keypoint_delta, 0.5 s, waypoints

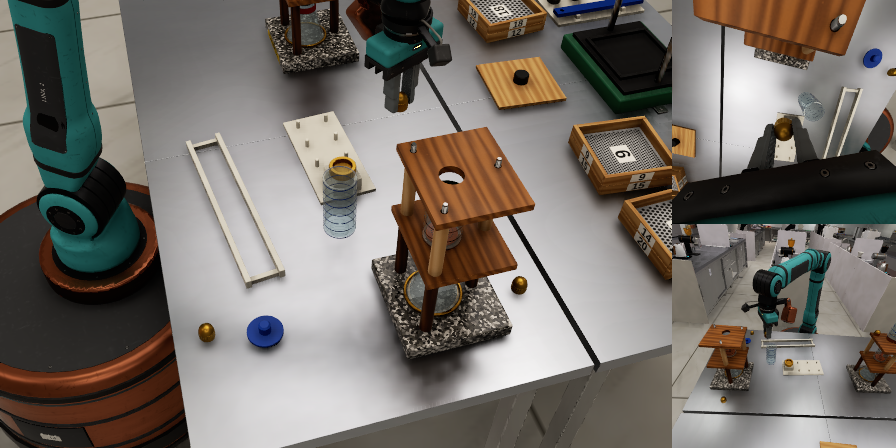R 96 713 889, -1 100 1, -75 0 -66, 24. Base. Camera 1008, 0 75 67, 100 0 0

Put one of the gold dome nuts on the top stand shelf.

R612433369491500494509500505 B500500500
